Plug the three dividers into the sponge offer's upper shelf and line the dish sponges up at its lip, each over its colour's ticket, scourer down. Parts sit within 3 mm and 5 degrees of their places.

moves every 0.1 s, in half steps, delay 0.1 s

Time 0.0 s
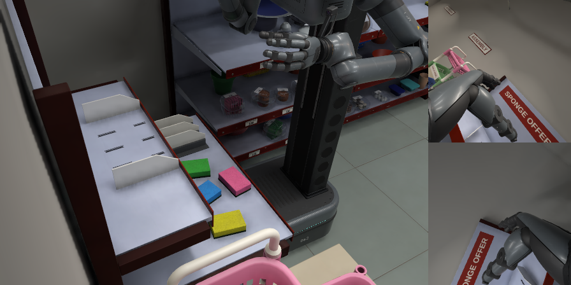C541 R455587537468485407406520529096t517487622i529606624m506607625r482607621e529661616 L530601448401486503500521598096t517513622i529394624m506393625r482393621e650639511

hold
L500498500501500501500
L499494501506502505500
L497488503513506512500e500500492
L496480502523510522500e498498484
L496472502535516530500e491506486
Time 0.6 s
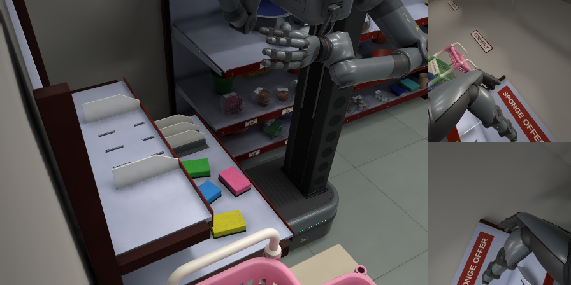C541 R455587537468485407406520529096t517487622i529606624m506607625r482607621e529661616 L530599449402479504501514599096t517513622i529394624m506393625r482393621e649639511

L494466500545520537500e484512485
L494464497554524542500e481514482
L493466493562528548500e478514479
L491468489571530553500e475514477
L488474486579534556500e474516475
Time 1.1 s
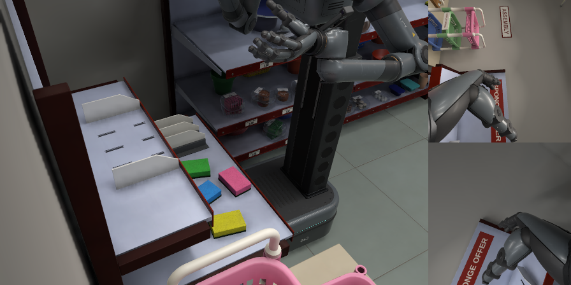C541 R455587537468485407406520529096t517487622i529606624m506607625r482607621e529661616 L529589447419441504526471592096t517513622i529394623m506393625r482393621e645642506

L483484484587540557500e471516473
L474496481594542555500e469514471
L463510481599544552500e467514471
L453522489602548549500e465512470
L442532497605550544500e465510467
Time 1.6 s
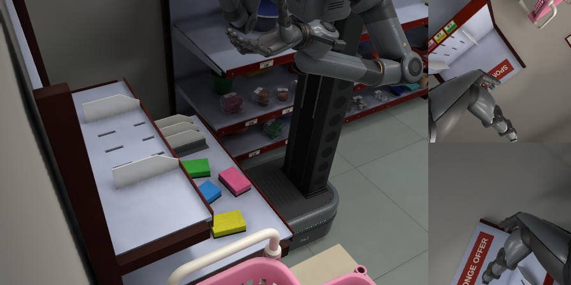C541 R455587537468485407406520529096t517487622i529606624m506607625r482607621e529660616 L523586441452420463576442528096t517513622i529394623m506393625r482393621e636647499

L430542511607552538500e464508466
L417556529608552528500
L405574551605550514500
L391600581600550496500e459496453
L382626611594548476500e450492445
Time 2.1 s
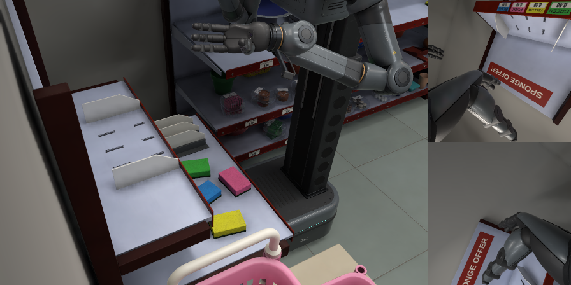C541 R455587537468485407406520529096t517487622i529606624m506607625r482607621e529661616 L500604448442467426581480445096t517513622i529394623m506393625r482393621e626649490

L392640629581544461500e447486439
L419642630564536453500e449480441
L450636623551530449500e455478443
L476622607541524451500e459476450
L495608589531520452500e465476456
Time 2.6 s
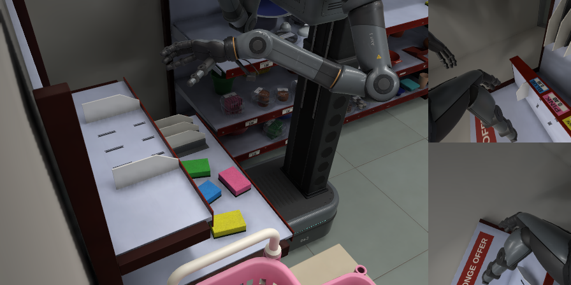C541 R455587537468485407406520529096t517487622i529606624m506607625r482607621e529661616 L478643482422538449555501417096t517513622i529394623m506393625r482393621e612647477

L506590572524516457500e471476464
L513572553517510464500e477480472
L512552536511506474500e484486479
L511532521507504484500e490490488
L506514508504502493500
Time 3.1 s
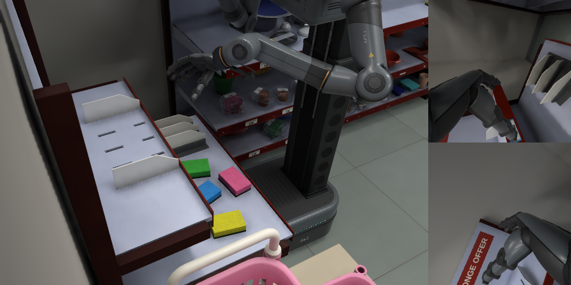C541 R455587537468485407406520529096t517487622i529606624m506607625r482607621e529661616 L481664499436569466547500412096t517513622i529394623m506393625r482393621e604642469

hold
hold
hold
L497518500t500497501i500503501m500503500r500503500
L496540499t500492502i499508501m500509500r501509500
L496562499t500489501i499511501m500512500r501512500
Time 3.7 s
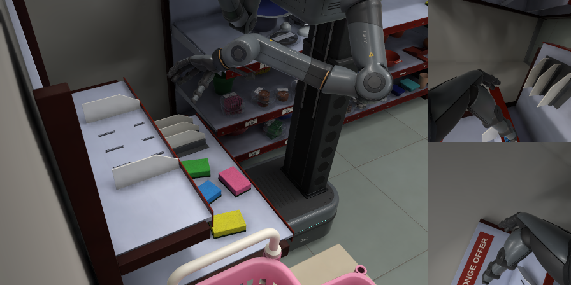C541 R455587537468485407406520529096t517487622i529606624m506607625r482607621e529661616 L481668499437570467546500411096t517511622i529396624m506395625r482395621e605643470

L496576496501500499500t500489501i499512500m500512500r501512500
L494582497t500488500i499511500m500512500r501512500
L494582497t500489500i499512500m500512500r501512500
L494572497t500489500i499512500m500512500r501512500
L497558497t500489500i499512500m500512500r501512500
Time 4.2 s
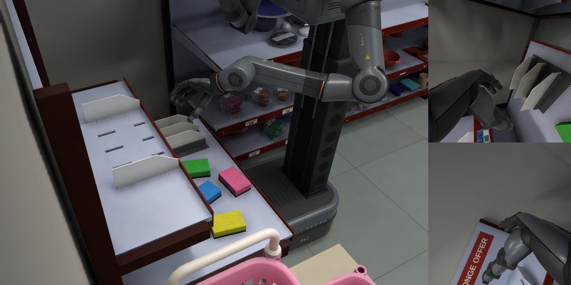C541 R455587537468485407406520529096t517487622i529606624m506607625r482607621e529661616 L479686498437571467547500411066t517495624i527413625m506412625r484412621e605646474

L499546499t500490500i499512500m500512500r501512500
L500538500t500490500i499512500m500512500r501512500
L500522500t500491500i499510500m500511500r501511500
L500510500t500490500m500505500r500505500
Lt500501500i500502500m500501500r500504500
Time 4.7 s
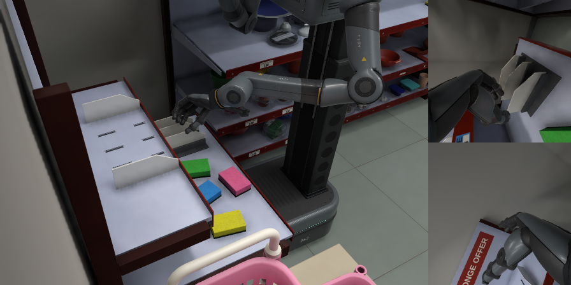C541 R455587537468485407406520529096t517487622i529606624m506607625r482607621e529661616 L479698498437571467546500411033t517480624i525431625m506430625r485431621e604648476

Lt500490498i499507498m500504499
Lt500498500i500501500m500502500r500501500
Lt500493498i500503499m500502499
L501504501t500501501i500497501m500500501
L500524506t500493498i500503499m500502499e498512514
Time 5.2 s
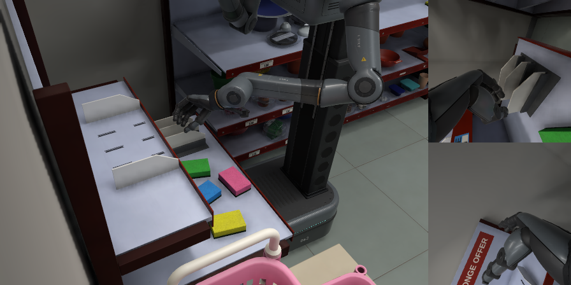C541 R455587537468485407406520529096t517487622i529606624m506607625r482607621e529661616 L479699498437571467546500411021t517472623i525436624m506435624r486434621e604648476

L499546510t501485496i499508498m500505499r501506500e495518523
L500554508t500498500i500504500m500504500e492514520
L500548503t500501502i500501501m500503501e493508513
L500540500t499504503i500500502m500503501r501506500e492506509
L500528500t500500501i500503500m500505500r501506500e495506506
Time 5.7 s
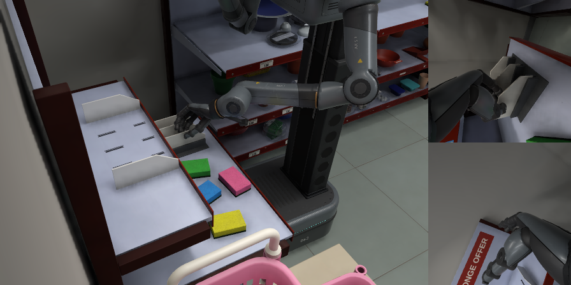C541 R455587537468485407406520529096t517487622i529606624m506607625r482607621e529661616 L479709500437571467546500411010t517466622i525441624m506439624r486440621e603651480

L500514500t500496500i500505500m500505500r501506500e497504503
Lt500495500i499505500m500505500r500505500e499500501
Li500504500m500505500
Lt500496500i500504500m500505500
Lt501489496i500506497m500503498r500503499
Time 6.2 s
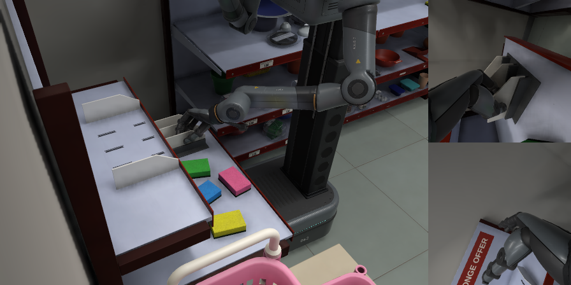C541 R455587537468485407406520529096t517487622i529606624m506607625r482607621e529660616 L479713500437571467546500411002t517464624i524446625m506446625r487447622e602651481

L501498499t503474488i499514493m500506496r500505498
L501484499t506462478i498521488m500510493r501507497
L500464500
L501450501t506463479i498522489m500511494r501508496
L500444503500500500500
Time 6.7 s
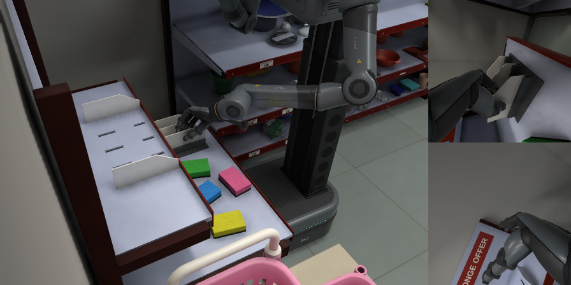C541 R455587537468485407406520529096t517487622i529606624m506607625r482607621e529661616 L479709499437571467546500411000t516460623i524447624m506447624r487448621e602651480

L499446501
L497456500m500510495r501507497
L500476500
hold
hold
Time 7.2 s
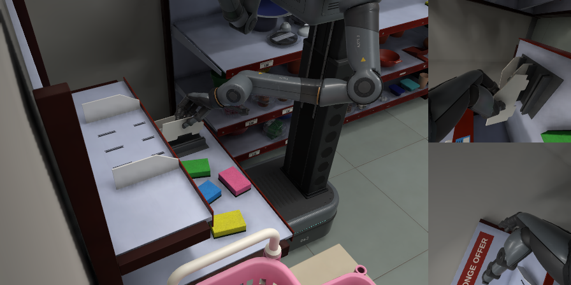C541 R455587537468485407406520529096t517487622i529606624m506607625r482607621e529661616 L479698500437571468546500411000t516460623i524447624m506448623r487450621e604648477

hold
L504472496
L507442493500502497500e506484479
L508418488
L510404487500502497500
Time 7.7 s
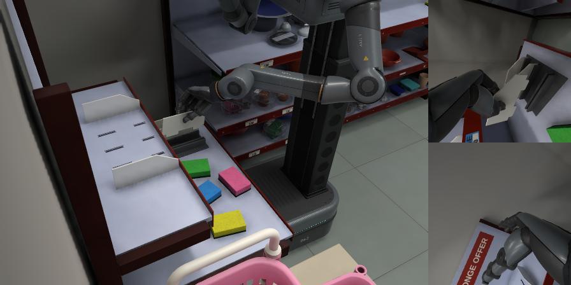C541 R455587537468485407406520529096t517487622i529606624m506607625r482607621e529661616 L480689499438572468546500411000t516461623i524447624m506448623r487450621e605647475

L508396483501504496500
L501392479501504496500t508463478i498523487r500505498
L491396472501504496500
L481400465501504496500e470448456
L469410457501504496500e458452463
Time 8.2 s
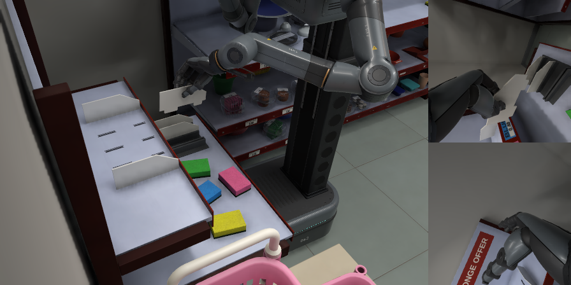C541 R455587537468485407406520529096t517487622i529606624m506607625r482607621e529661616 L480662492439574470543499410000t516460623i524447624m506448623r487449621e603634462

L455418449501504496500e447454466
L439438442503504494500e434460474
L427454437501504493500e425468484
L420476436t508464479m500509495
L415490436500502497500
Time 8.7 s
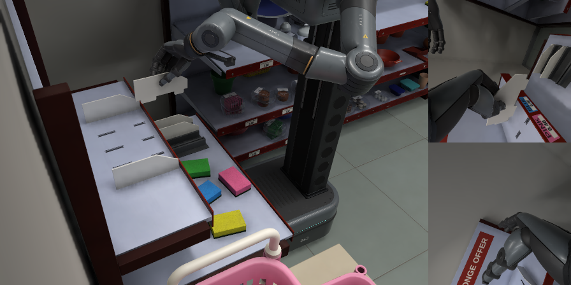C541 R455587537468485407406520529096t517487622i529606624m506607625r482607621e529661616 L462644475442577473539498408000t516460623i524447624m506448624r487449621e583622454

L416506440501504496500
L416514443
L424518450500502497500
L438522458
L465530476
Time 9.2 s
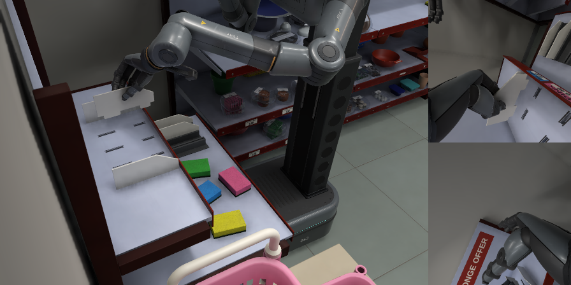C541 R455587537468485407406520529096t517487622i529606624m506607625r482607621e529661616 L441647461444579476537497407000t516460623i524447624m506448623r487450621e561618459

L490536493
L503530500
L503518500
L501512501
L500508500
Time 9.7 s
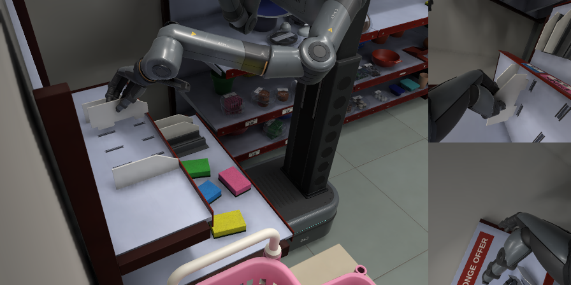C541 R455587537468485407406520529096t517487622i529606624m506607625r482607621e529661616 L440654460444579475537497407000t516460623i524447624m506448623r487450621e560620460

L500504500
hold
hold
hold
L500506497500502500500
L497514494500504500500
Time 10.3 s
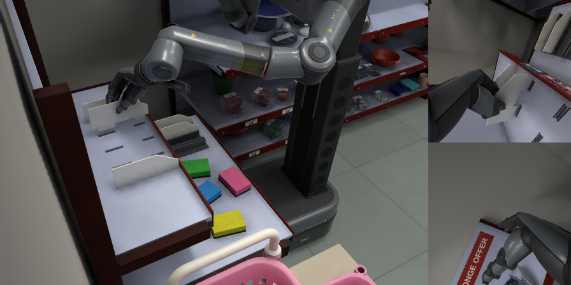C541 R455587537468485407406520529096t517487622i529606624m506607625r482607621e529661616 L440655460444579475537497407000t516460623i524447624m506448623r487450621e560620460

L496514496
L499510499
L501506501
L503506500
L500508500
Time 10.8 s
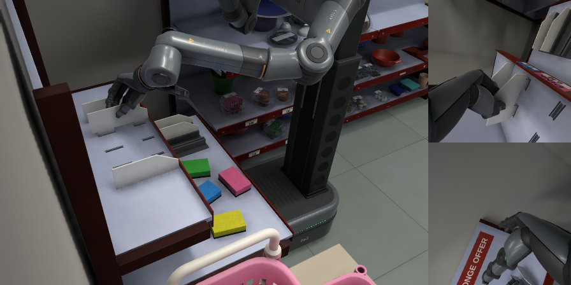C541 R455587537468485407406520529096t517487622i529606624m506607625r482607621e529661616 L439658459444579476535497406000t516460623i524447624m506448623r487450621e559620461

L500510500
L500508500
hold
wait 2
Lt509464479i498524487m500508496r500506497
hold
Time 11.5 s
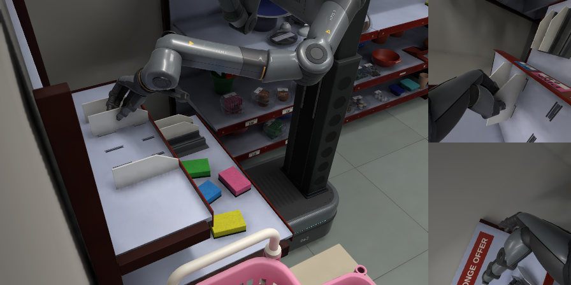C541 R455587537468485407406520529096t517487622i529606624m506607625r482607621e529661616 L440659459444579476535497406000t516460623i524447624m506448623r487450621e559621462

L500502500
L500508500t506472486i498519491m500506497r500504498
L500510500t502490496i499507497m500502499r500501499
L500508500t500501500i500499500m500499500r500499500
Lt500501500i500499500r500498500
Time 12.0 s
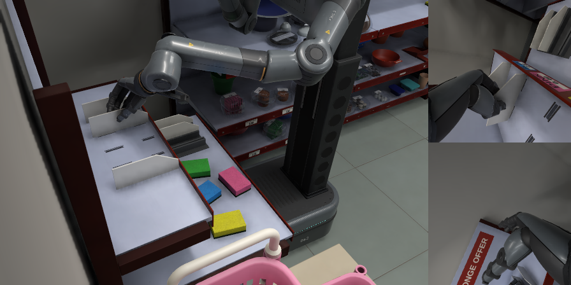C541 R455587537468485407406520529096t517487622i529606624m506607625r482607621e529661616 L439661459444579476535497406000t517461623i524446624m506448624r487450621e559621462

Lt500501500i500498500m500498500r500498500
Lt500501500i500498500m500497500r500497500
L503498503t500505500i501494500m500493500r499493500
L520482511t500510500i501490500m500490501r499488500
L539462520t500508500i501492500m500491501r499490500
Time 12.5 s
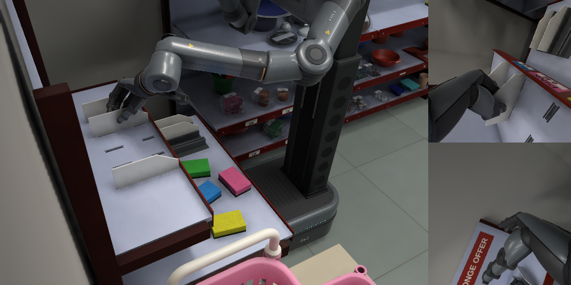C541 R455587537468485407406520529096t517487622i529606624m506607625r482607621e529661616 L440661459444579476535497406005t517464623i524443625m506444624r487446621e559622462

L559446534r499493500
L571444545
L571478562500498503500
L564518577500496503500
L553546583500496503500
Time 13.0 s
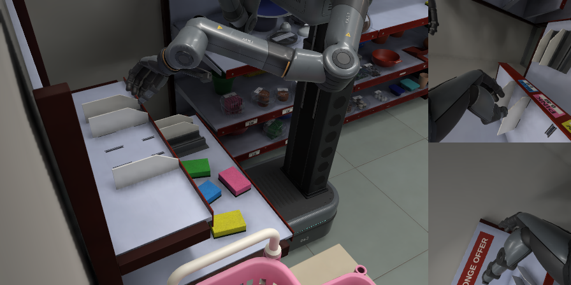C541 R455587537468485406406520529096t517487622i529606624m506607625r482607621e529661616 L457651472443578475537497407021t516472623i525435625m506435625r486435620e579624456

L545560581500494506500
L536572578499494507500
L530580573500496506500
L523588569500496506500
L520590563497494506500
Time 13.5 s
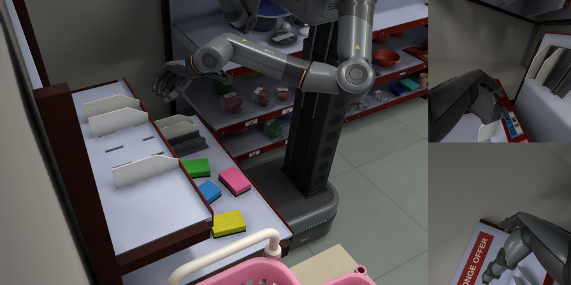C541 R455587537468485407406520529096t517487622i529606624m506607625r482607621e529661616 L467667491441576472541499409021t516472623i525435625m506435625r486435620e588635462

L522592564497494506500
L519588562499494504500
L517582558499496504500
L516570548499496504500
L509554525
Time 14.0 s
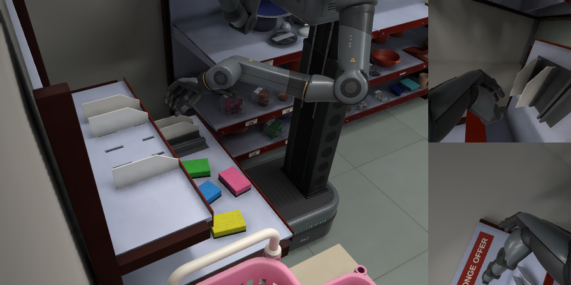C541 R455587537468485407406520529096t517487622i529606624m506607625r482607621e529661616 L472692509439572468546500411021t516472623i525435625m506435625r486435620e596652481

L503538508
L500524500
L499512499
hold
hold
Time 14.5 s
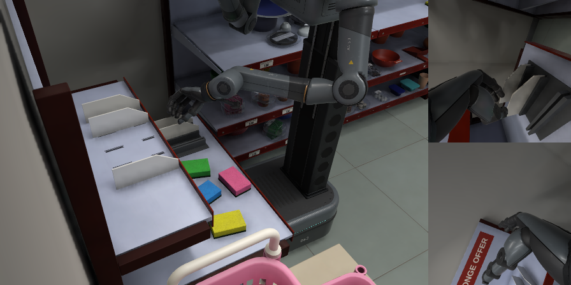C541 R455587537468485407406520529096t517487622i529606624m506607625r482607621e529661616 L473700511439572468546500411021t516472623i525435625m506435625r486435620e597654484

hold
hold
hold
L501516499499500501500
L503534497t500498501i500502500m500503500r500502500
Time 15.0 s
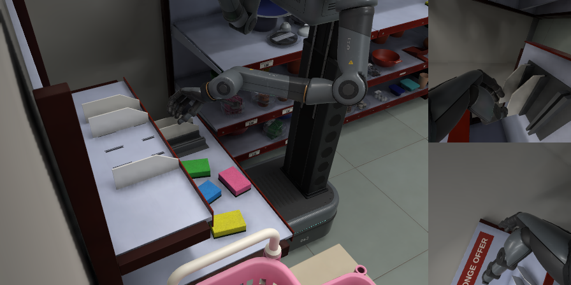C541 R455587537468485407406520529096t517487622i529606624m506607625r482607621e529661616 L473700511438572467546500411021t516472623i525435625m506435625r486435620e597653484

L501546499t500496501i500505500m500505500r500504500
L500548500m500505500
L500540500t500494500i500505500m500505500r500504500
L501528499t500494500i500505500m500505500r500504500
L500514500t500494500i500505500m500505500r500504500
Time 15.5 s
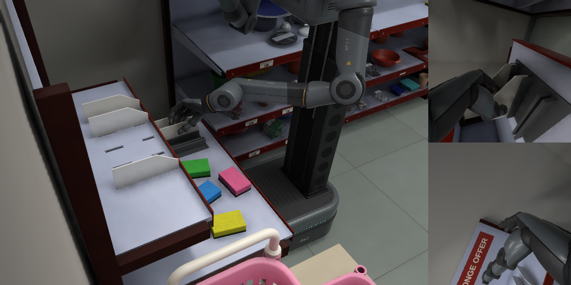C541 R455587537468485407406520529096t517487622i529606624m506607625r482607621e529661616 L473711510438571467546500411010t517467624i525440625m506441625r486439621e596655486

L500504500t500494500i500505500m500505500r500504500
L500500500t500494500i499505500m500505500r500504500
Lt501493498i500504499m500502499r501506500
Lt503478490i499512494m500506496r501506500
L500498500t506465481i498519490m500510494
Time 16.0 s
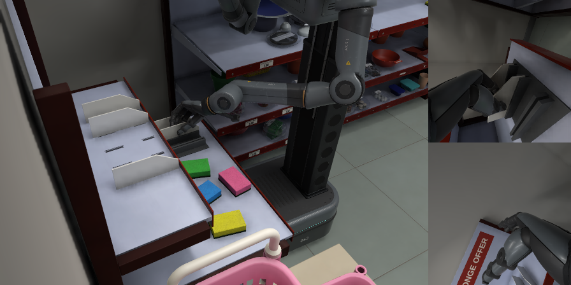C541 R455587537468485407406520529096t517487622i529606624m506607625r482607621e529661616 L473713510438571467546500411000t516461624i524445625m506446625r487446621e596655487

L500482500t506462477i498522488m500512493r500506497e504500501
L500464500t506462478r501507497e508498497
L500450500
L500444503t507463478m500512494
L500448500
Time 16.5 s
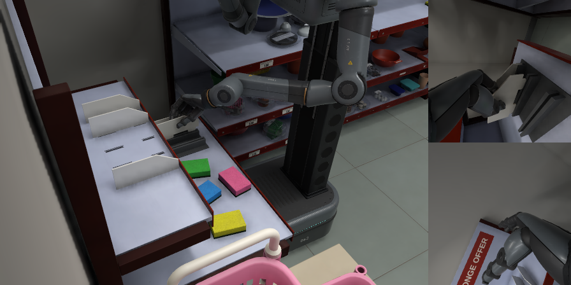C541 R455587537468485407406520529096t517487622i529606624m506607625r482607621e529661616 L473704510438571467546500411000t516459623i524446624m506446624r487448621e597655486

L500458500
L500476500
hold
L500498500
hold
hold
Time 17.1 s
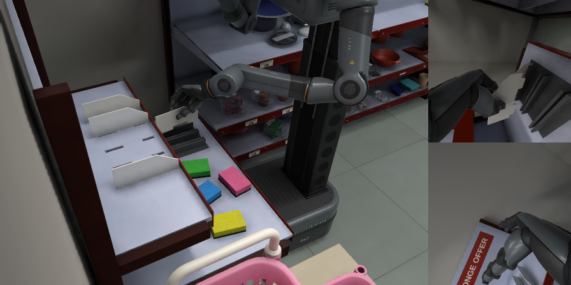C541 R455587537468485407406520529096t517487622i529606624m506607625r482607621e529661616 L473697510438571467546499411000t516459623i524446624m506447624r487448621e597653483

hold
L507478484
L513454468500502500500
L520434456
L525422447500502500500
